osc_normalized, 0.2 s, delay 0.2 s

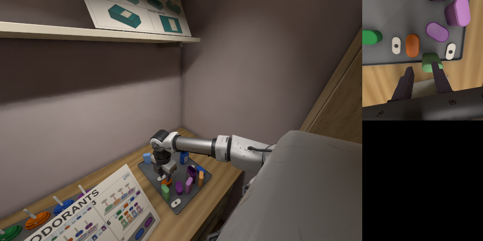R 552 -245 130, 1 -1 -100, -98 -18 -1, 33. Base. Head -42 31. Camera 236 -61 650, 64 -58 -51, -67 -74 0

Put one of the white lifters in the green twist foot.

[-0.124, -0.001, -0.026, 0.006, -0.003, -0.070, 0.39, 0.000, 0.000, 0.000, 0.000, 0.000]
